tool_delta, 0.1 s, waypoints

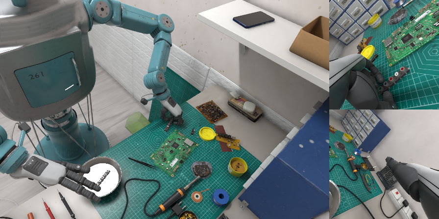R -199 586 232, 25 97 -8, 92 -26 -29, 30, tips 55 104 74, 27 145 95, 5 153 102. L 101 780 631, 0 100 0, -91 0 42, 13, tips 18 -28 106, 17 -67 108, 6 -44 74. Camera 1500, 7 74 67, 100 -9 0

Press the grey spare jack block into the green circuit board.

R501500501501500498499t500500500i500500500m500500500 L500500500501500500498t500497500i500502500m500500500
